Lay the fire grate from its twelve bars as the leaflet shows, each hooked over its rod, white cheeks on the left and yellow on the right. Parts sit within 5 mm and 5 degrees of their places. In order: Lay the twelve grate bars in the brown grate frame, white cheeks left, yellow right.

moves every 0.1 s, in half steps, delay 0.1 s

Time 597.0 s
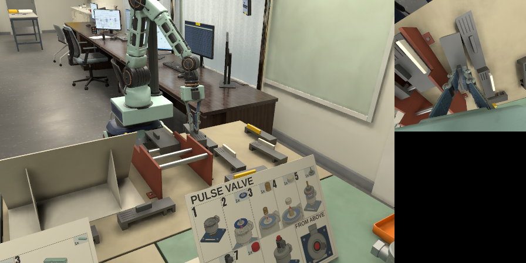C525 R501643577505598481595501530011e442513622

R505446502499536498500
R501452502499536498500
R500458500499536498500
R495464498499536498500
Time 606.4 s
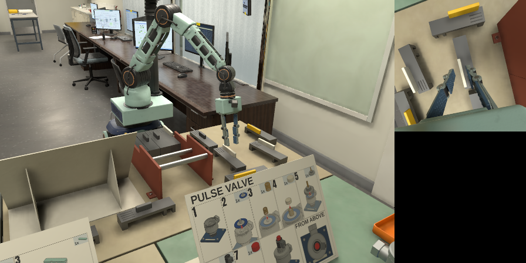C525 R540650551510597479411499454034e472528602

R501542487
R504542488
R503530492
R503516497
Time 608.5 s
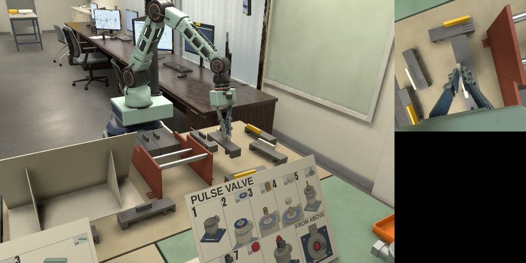C525 R532638547510597480412500453010e465524604

R427420491
R421430491
R413438488497498503500
R407450489
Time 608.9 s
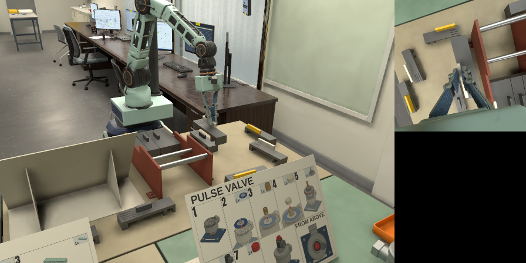C525 R516623545510597479412499452010e450517612

R406464491
R402480493497500503500
R406498497
R418514506
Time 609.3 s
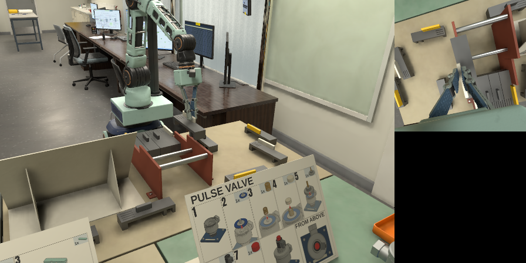C525 R495618543510597478413498451010e439513620

R438530517
R465542530
R488544533
R503534523
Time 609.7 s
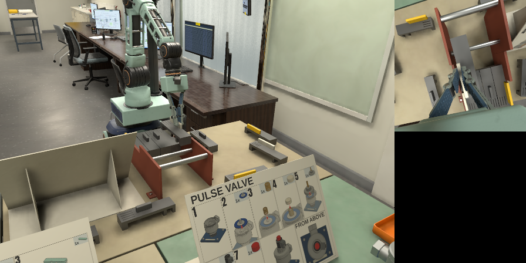C525 R483627548509597478413498452010e434512625

R505518513
R502502506
R499492503
hold
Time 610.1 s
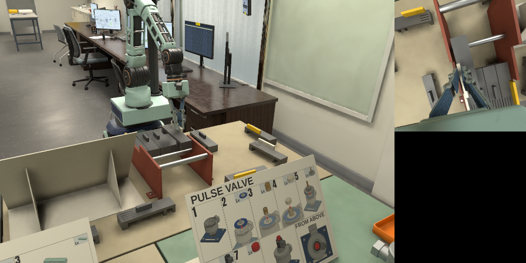C525 R484632550509597479413497452010e435512623

hold
R506504504
R511516506499502503500
R514524507
R509522507
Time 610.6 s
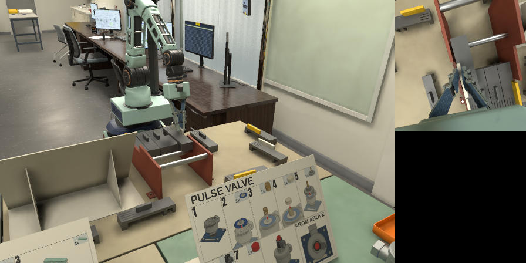C525 R485635551508597479412497452010e437513621

R504516505498500501500
R502510504
R501500502
hold
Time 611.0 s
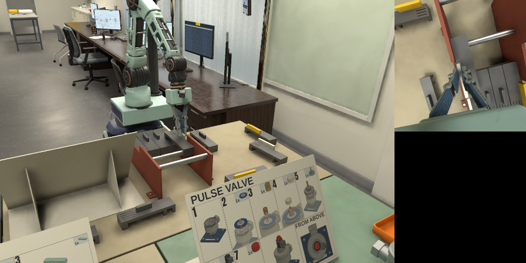C525 R487641551507597478412496453010e440513618

hold
R501500502500500500524
hold
hold
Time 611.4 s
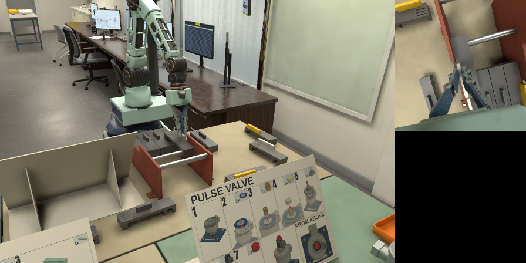C525 R487641551508597478412496453010e440513617

hold
hold
hold
R501490502
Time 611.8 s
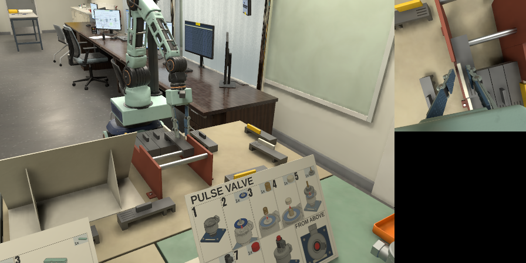C525 R487641551508597478412496453034e440513618

R503472503
R513458512
R531454524499500498500
R553460539
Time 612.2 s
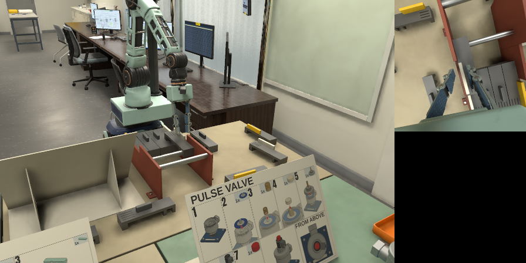C525 R488636552508597478412496453034e438513621

R573474550499498498500
R581490555
R583500559499498498500
R583506561
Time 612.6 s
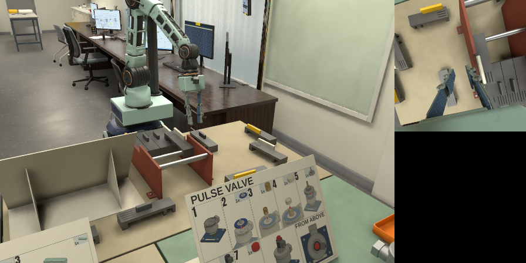C525 R503629562509597477412497452034e439512624

R583508561499498498500
R583512561501498497500
R583514559500498496500
R584514558
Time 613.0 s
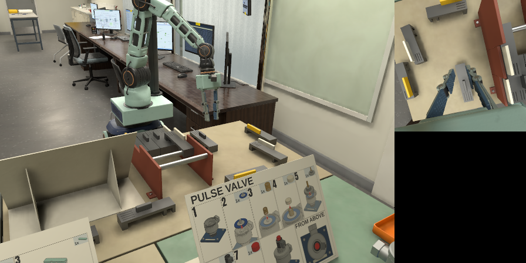C525 R521631575510597476413497451034e447514621

R583514559498498496500
R583516561
R582518557498498496500
R584518558
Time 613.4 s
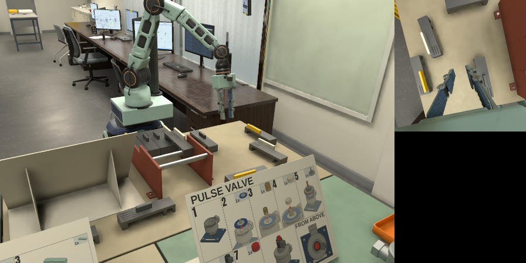C525 R540635588511596475413497451034e460518619

R583520559500498496500
R582522557
R583524555498498496500
R579530550
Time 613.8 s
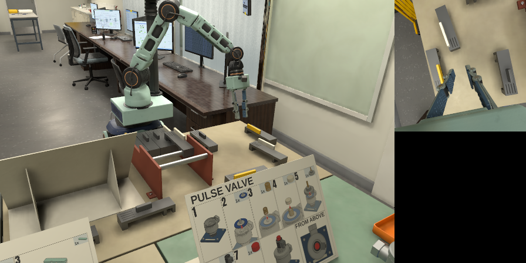C525 R559639601513596474414498450034e475525620

R572536544
R557538528501498497500
R535536512
R515524500
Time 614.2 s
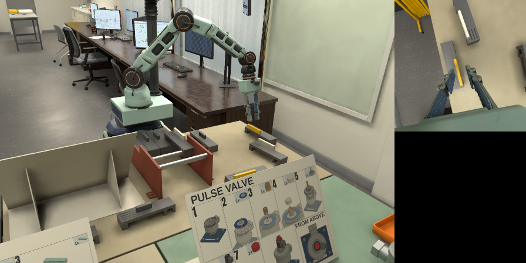C525 R575647610514595474414498449034e489535623

R504510498
hold
R500500500
hold
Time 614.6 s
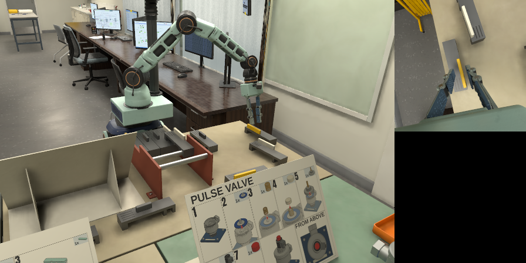C525 R576650610515595474414499449034e491537623

R503508497499500498500
R505522491497500499500
R505536487
R507542486
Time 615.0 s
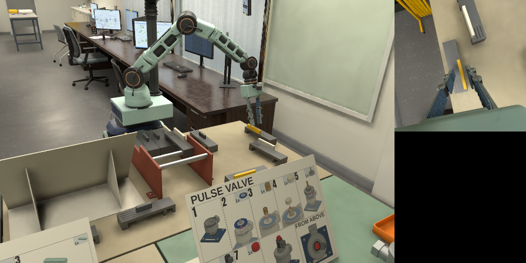C525 R577652609515595473414499449034e492538623

R506536489
R504522494
R501510497
hold
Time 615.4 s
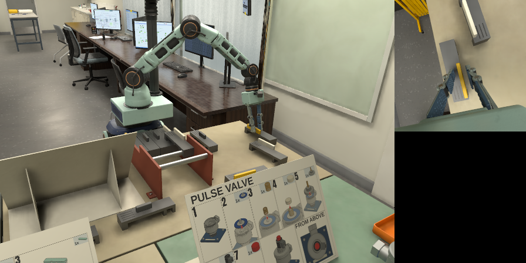C525 R578660607515595473414499449034e496542622

hold
hold
R500500500500500500466
hold
hold
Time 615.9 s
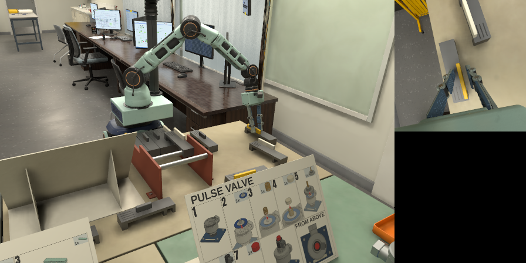C525 R578660607515595473414499449031e496542622

hold
hold
hold
hold
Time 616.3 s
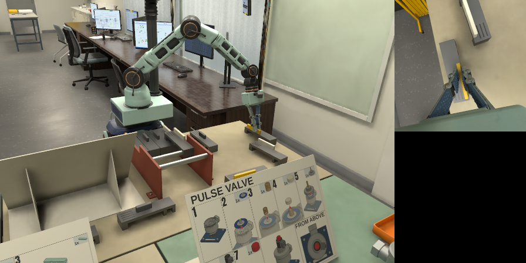C525 R578660607515595473414499449010e496542622

hold
R497488499
R497470497
R487440488
R476410478
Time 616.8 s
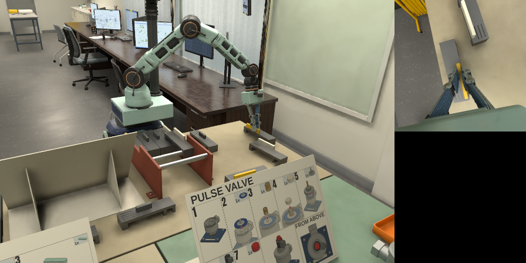C525 R577658606514595473414498448010e495541622

R458404465
R444406458
R434422449
R427440443498502496500
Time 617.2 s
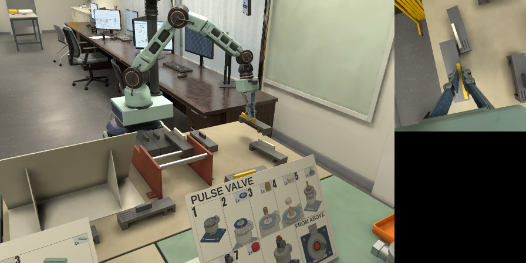C525 R567640598515595474414499448010e482530619

R421454439
R418460438
R418462436499502498500
R418466436
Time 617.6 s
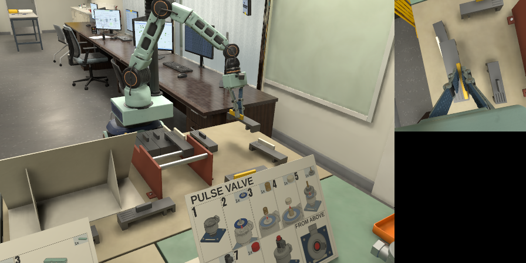C525 R549632585515595474414500449010e466521618

R418468438499502498500
R417470439
R416470437
R416470437499504498500
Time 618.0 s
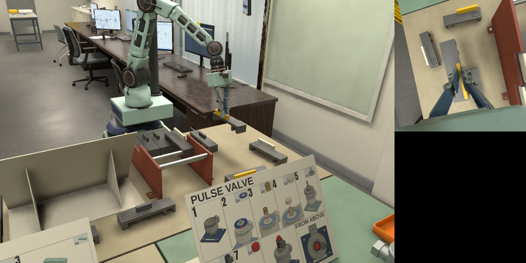C525 R531627571516595474414501449010e451515619

R418472436501504497500
R416474437
R416474437
R417474439
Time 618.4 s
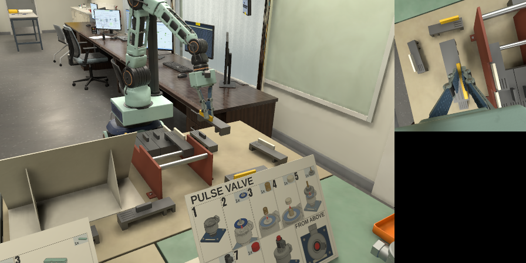C525 R513623557517596475413502450010e441513622

R414474438499504498500
R412478439
R412484443
R410492448
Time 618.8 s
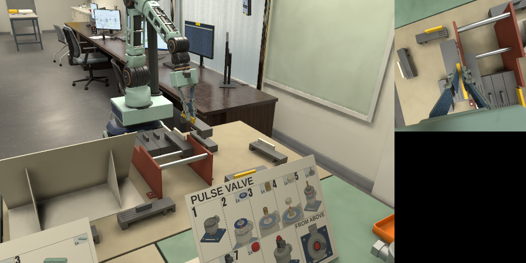C525 R494619544517595476413503451010e435512624

R406500454
R402508462
R400514472
R400518478
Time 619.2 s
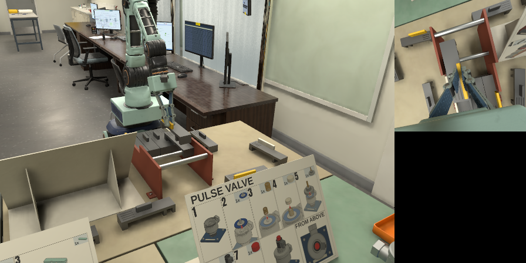C525 R473622534517595476413503451010e432512624

R403522484
R407528489
R426528494
R454526497
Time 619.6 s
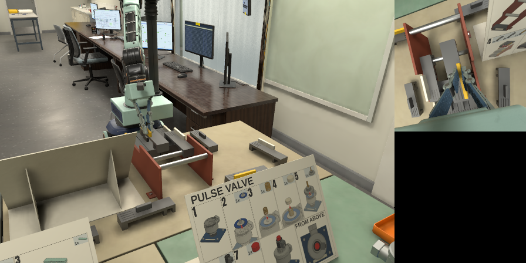C525 R452629531517595475413503451010e431512622

R476514499
R492502501
hold
hold
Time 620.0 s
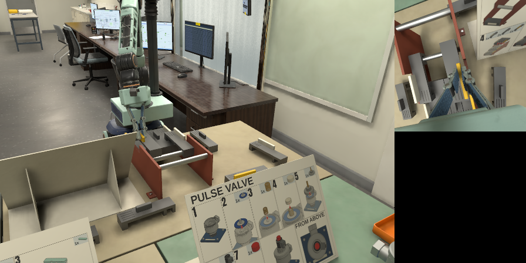C525 R448633530517595475413503451010e431513618

hold
hold
R502490504
hold
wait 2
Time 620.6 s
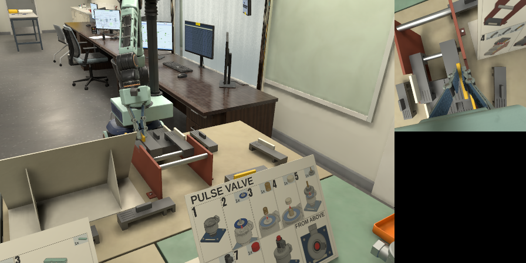C525 R448633531517595475413503452010e431513618

R495502498
R491514495500500496500
R489522494
R488522496
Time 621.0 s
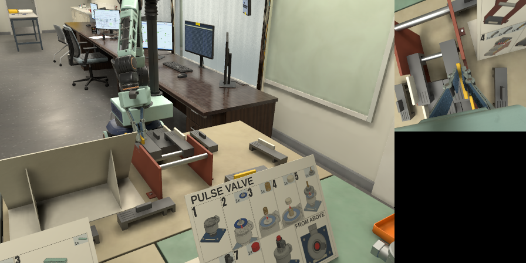C525 R447636530518595475413504451010e432513616

R492518501
R496512502
hold
R499494503
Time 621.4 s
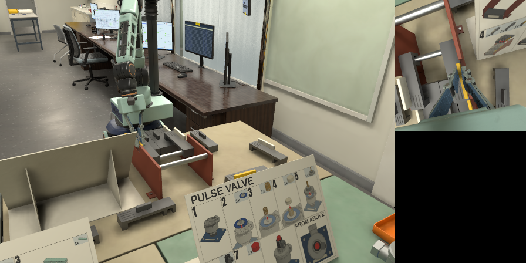C525 R446641529518595476413504451010e433514611

hold
hold
R501500502500500500524
hold
hold
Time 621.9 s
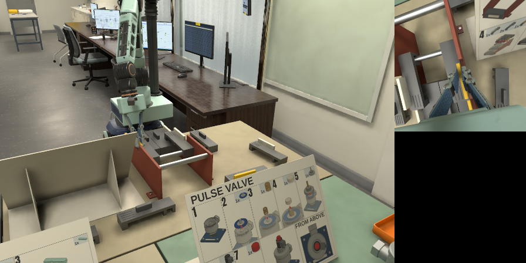C525 R446641529518595475413503451011e433514611

hold
hold
hold
R500498500
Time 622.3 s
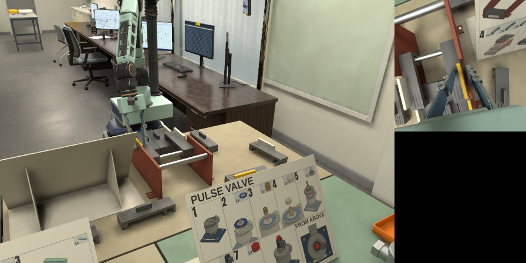C525 R446641529518595475413504451034e433514611

R500482500
R497460499
R487436499500502500500
R473426498503504501500
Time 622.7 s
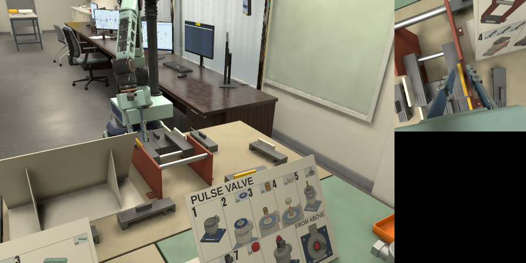C525 R445635529518595475413504452034e432513614

R454442497503506501500
R436468498503508503500
R418496506503510503500
R409520516503512503500
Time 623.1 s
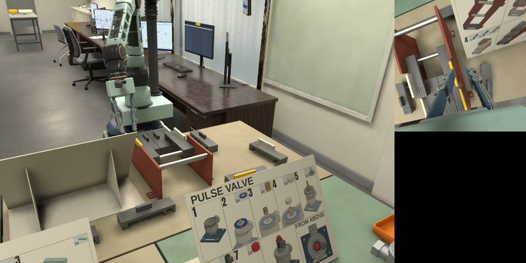C525 R434625529515596476410503456034e429512621

R408536529504514505500
R415542535502514506500
R419548544502512506500
R427552549502510506500
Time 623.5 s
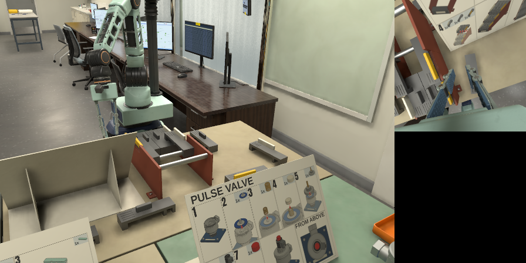C525 R414633536511597477406502466034e427512620

R442560543502508504500
R458566535502508504500
R478556515
R491542504
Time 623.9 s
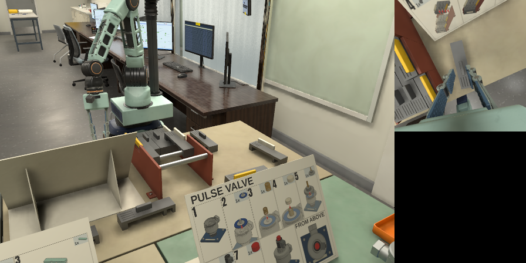C525 R403646545508597477404501471034e426513615

R497520499
hold
R502500499
hold
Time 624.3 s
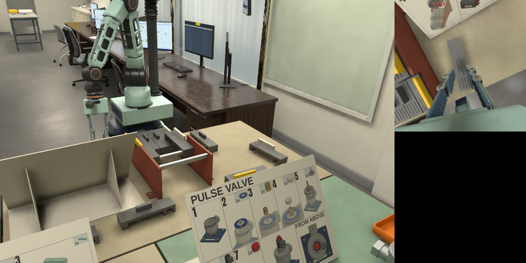C525 R402650545507597477404500471034e426514610

R501502497
R502514495502502499500
R504530490
R505540487503500501500
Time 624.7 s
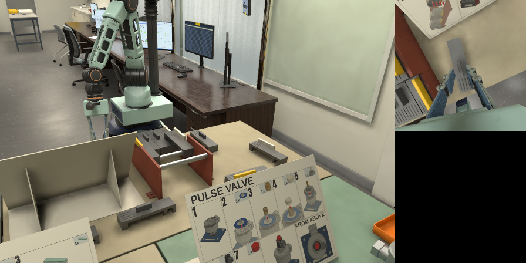C525 R403652544507597478404501472034e426515608

R504540488
R501528493
R500514496
hold
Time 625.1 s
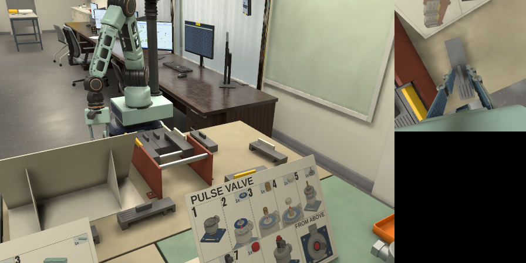C525 R404659541507598479404500472034e425518599

R502502499
hold
R500500500
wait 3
R499500498
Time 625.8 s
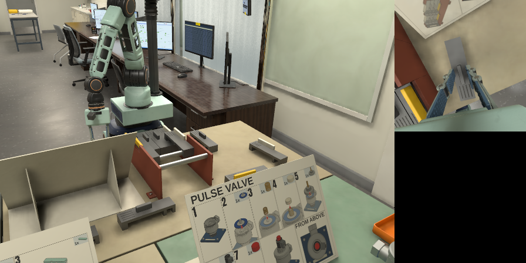C525 R404660541507598479404500472034e425518598

hold
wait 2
R498500501500500500466
hold
R500500500
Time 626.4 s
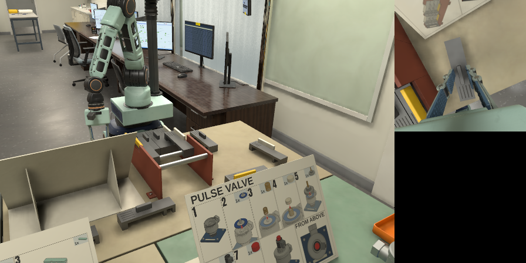C525 R403660541507598479404500472033e425518598

hold
hold
hold
R500490500
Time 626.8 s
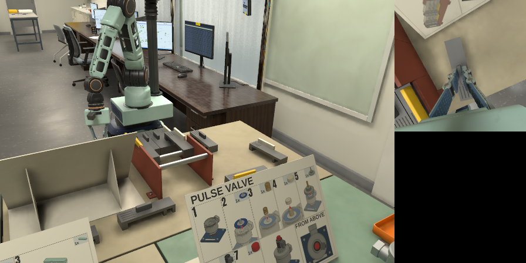C525 R404660541507598479404500472012e425518598

R502472499
R510442494
R523414486497498499500
R535398481497496499500
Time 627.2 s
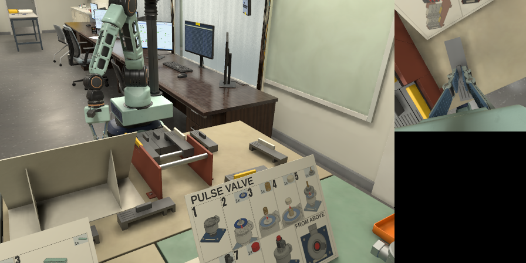C525 R404655541506598480404501472011e427517602

R548398474497494499500
R559406469497492499500
R567418468497492497500
R573422468495492498500
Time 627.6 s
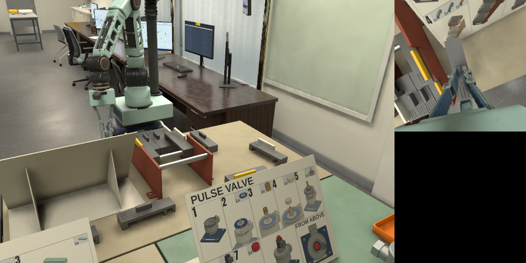C525 R414635536507598481405501468011e428513617

R580432474497492499500
R589442479497490499500
R595456489497490499500
R600470502497490499500
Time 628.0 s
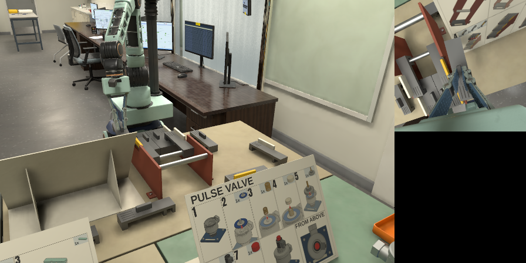C525 R431622529508598481407500463011e429512621

R601484515499490498500
R599498526499490498500
R597508536499490498500
R585518543499492498500
